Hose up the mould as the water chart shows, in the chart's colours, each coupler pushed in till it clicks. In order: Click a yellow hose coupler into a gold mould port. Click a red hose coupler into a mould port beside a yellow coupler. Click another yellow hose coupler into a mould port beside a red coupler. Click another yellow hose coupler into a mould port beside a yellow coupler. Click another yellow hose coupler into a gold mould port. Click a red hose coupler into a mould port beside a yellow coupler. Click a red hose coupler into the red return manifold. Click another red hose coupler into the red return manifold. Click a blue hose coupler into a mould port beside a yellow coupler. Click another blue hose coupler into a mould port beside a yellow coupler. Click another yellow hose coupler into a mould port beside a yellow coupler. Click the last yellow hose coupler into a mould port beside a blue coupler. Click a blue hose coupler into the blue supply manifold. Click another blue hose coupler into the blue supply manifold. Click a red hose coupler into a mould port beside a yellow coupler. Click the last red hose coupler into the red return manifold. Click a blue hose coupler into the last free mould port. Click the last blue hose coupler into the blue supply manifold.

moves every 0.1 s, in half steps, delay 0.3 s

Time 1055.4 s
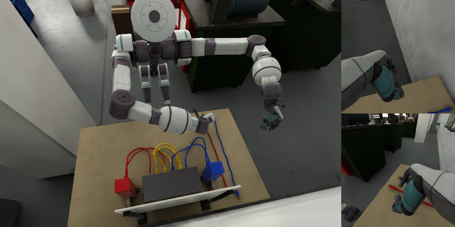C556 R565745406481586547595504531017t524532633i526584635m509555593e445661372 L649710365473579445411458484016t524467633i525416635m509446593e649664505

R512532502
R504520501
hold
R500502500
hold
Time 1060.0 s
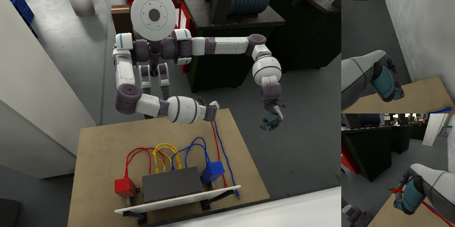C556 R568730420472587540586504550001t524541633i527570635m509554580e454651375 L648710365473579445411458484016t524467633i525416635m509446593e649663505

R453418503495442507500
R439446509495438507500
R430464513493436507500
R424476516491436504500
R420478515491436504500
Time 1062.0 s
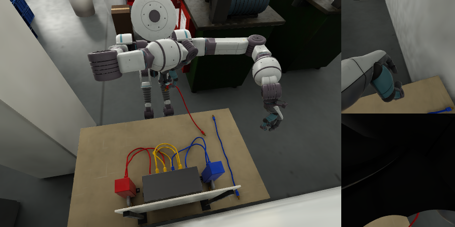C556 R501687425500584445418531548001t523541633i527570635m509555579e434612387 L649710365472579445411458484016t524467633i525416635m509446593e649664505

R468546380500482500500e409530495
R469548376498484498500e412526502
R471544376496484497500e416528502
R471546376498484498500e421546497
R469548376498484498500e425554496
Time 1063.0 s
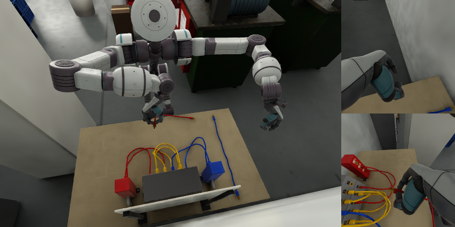C556 R483707368526583451407535510001t523541633i527570635m509555579e389628385 L649710365473579445411458484016t524467633i525416635m509446593e649663505

R475550383496486497500t504519491m500501500e474540499
R484550393496488497500e481552492
R492548405498492498500
R499546418498496500500
R504540434
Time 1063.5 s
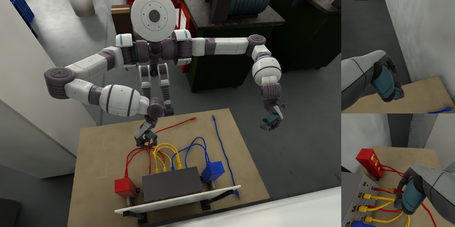C556 R477718340534583456407536498001t523541633i527570635m509555579e378639385 L649710365473579445411458484016t524467633i525416635m509446593e649664505

R509528451
R507518465
R504510476
R503504486
R501502494
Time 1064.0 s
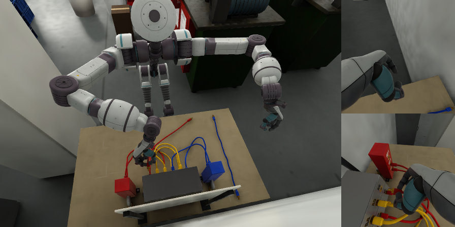C556 R476729319536583457407537493002t524541633i527570635m509556579e381649381 L649710365473579445411458484016t524467633i525416635m509446593e649663505

hold
hold
hold
R501498496498498500500
R502496490496496499500
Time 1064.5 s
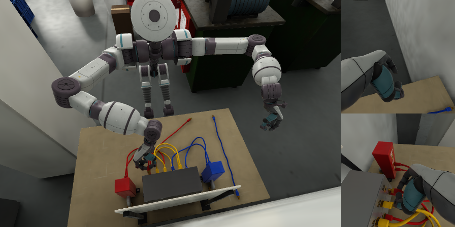C556 R477730314536582456407537492002t524541633i527570635m509556579e382650381 L649710365473579445411458484016t524467633i525416635m509446593e649663505

R502496488
R502498488
R501502492
R499506494
R498506498
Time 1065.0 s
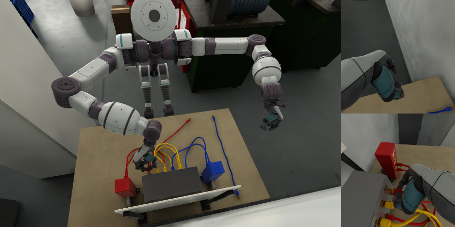C556 R477730313537581455408537490002t524541633i527570635m509556579e382650381 L649710365473579445411458484016t524467633i525416635m509446593e649663505

R498506498
R501502496
R501498494
R503496494
R501498494
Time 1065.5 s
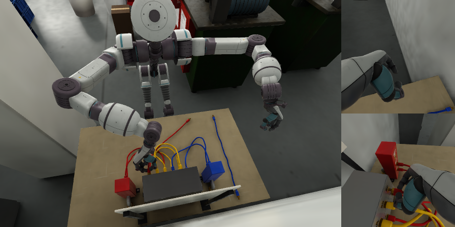C556 R477731311537581455408537490002t524541633i527570635m509556579e382651380 L649710365473579445411458484016t524467633i525416635m509446593e649663505

hold
R501498496
hold
hold
R501498492
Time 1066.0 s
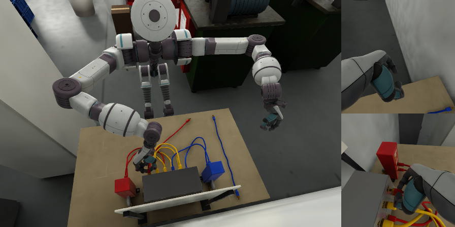C556 R477731311537581455408537490002t523541633i527571635m509556579e383651380 L649710365473579445411458484016t524467633i525416635m509446593e649663505

R503498486
R504500480
R504500478
R504496478
R504494478
R504496478
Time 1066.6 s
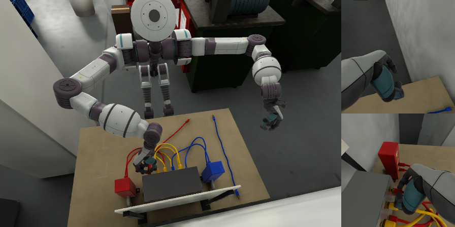C556 R478731309537581456408537490002t523541632i527571635m509556579e383651380 L648710365473579445411458484016t524467633i525416635m509446593e649663505

R503500482
R503502484
R503506484e504498499
Re509496498
R505504485
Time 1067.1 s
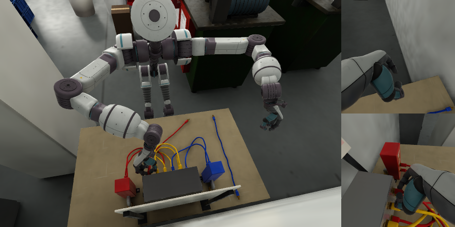C556 R478730308537581455408537490002t521542632i527571635m509556579e384651379 L648710366473579445411458484016t524467633i525416635m509446593e649663505

R505502485
R505498485
R504498489
R501500494
R500500500
R500500502
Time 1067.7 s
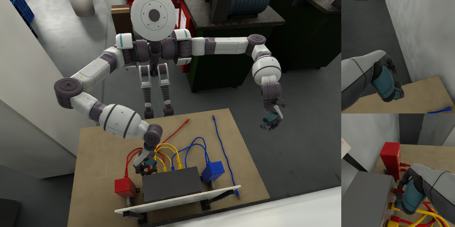C556 R478730308537581455408537490002t521542632i527571635m509556579e385650379 L648710366473579445411458484016t524467633i525416635m509446593e649663505

R500500502
hold
Rt504519491
hold
Rt503515493i503486492
Rt501505498i501495498
Rt500499500i499500500
Ri499500500
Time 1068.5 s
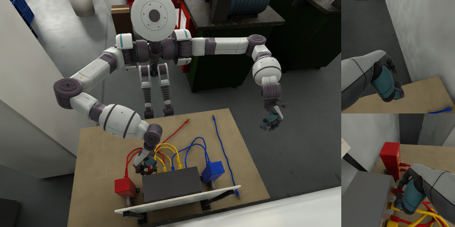C556 R478730308537581455408537490002t522541632i528571635m509556579e384650380 L649710365473579445411458484016t524467633i525416635m509446593e649663505

Rt500499500i500501500
hold
Rt501497499i500503499
Rt501493500i499509499m500499504
Rt501490501i498513499m500498508
Rt501494501i499508500m500498509
Rt501499500m500500507
Rt501502500m500500506
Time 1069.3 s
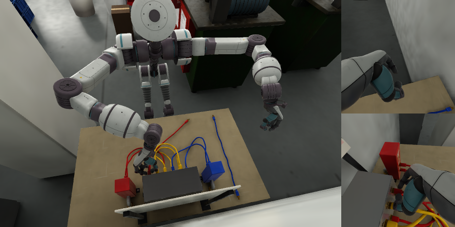C556 R478730308537581455408537490012t523535632i526579635m509555581e384650380 L649710365473579445411458484016t524467633i525416635m509446593e649663505

Ri500499500
hold
Rt500501500
hold
hold
R499496504m500500501
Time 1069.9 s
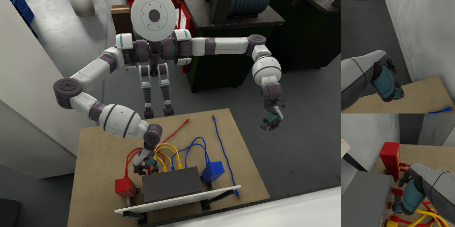C556 R478730308537581455408537490016t524533633i526584635m509554592e384650380 L649710365473579445411458484016t524467633i525416635m509446593e649663505

R495488507
R490476519
R486466530
R490460553500494500500
R494460572500486502500e463472524
R507474593499474504500e465472524
R521490606499462506500
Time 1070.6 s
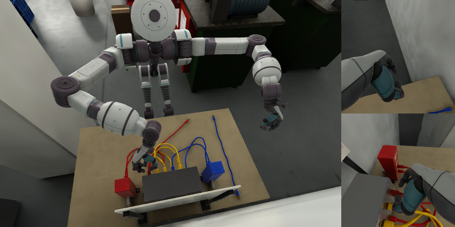C556 R476726312537581455408537490016t524533633i526584635m509554593e381648381 L649710365472579445411458484016t524467633i525416635m509446593e649663505

R534508612499450508500
R544520612498440510500
R550526603496436509500e489500506
R554528592494436509500e498496502
R554528578495436507500
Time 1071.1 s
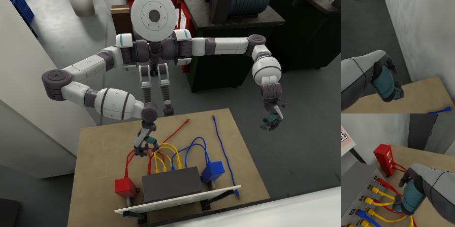C556 R478721333544582462411534470016t524533633i526583635m509554593e372643387 L649710365472579445411458484016t524467633i525416635m509446593e649664505

R558526568495436507500
R558526560493436505500
R561528556491436502500e507514493
R559528554489436502500e507510493
R561526554490436500500e512512492
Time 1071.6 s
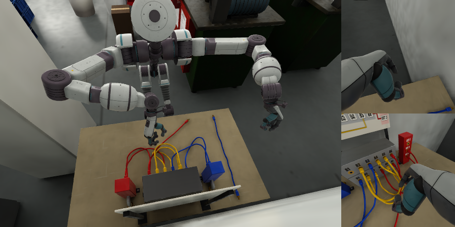C556 R493728359551585487442523422016t524533633i526583635m509554593e372644387 L649710365473579445411458484016t524467633i525416635m509446593e649664505

R563526557490436500500e510516490
R563526557490436498500e516518489
R562528561491436496500e521520488
R561526563491436496500e521514486
R560528568491436494500e534512484
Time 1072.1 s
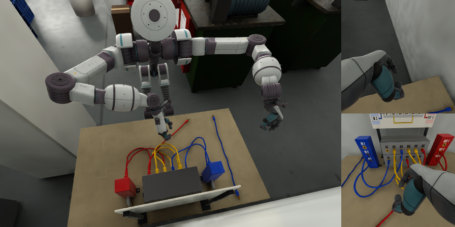C556 R508735375549587508492514401016t524533633i526583635m509554593e376647384 L649710365473579445411458484016t524467633i525416635m509446593e649663505

R560530570493438495500e538512483 Le502504500
R555532565493442493500e534526482
R546542558495450493500e526556481 Le500508498
R535542541497464493500e521556484
R524540525499476496500e517550487
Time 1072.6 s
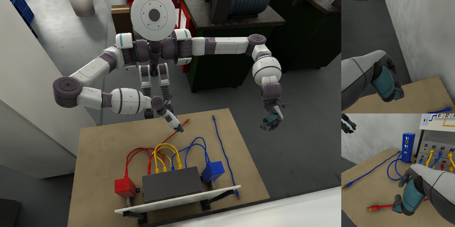C556 R524742392541587527547505412016t524533633i526583635m509554593e384649380 L648709365473579445411458484016t524467633i525416635m509446593e649663505

R510542514500488498500
R506528503
R502516498500500498500e496528499
R500506498e494518501
hold
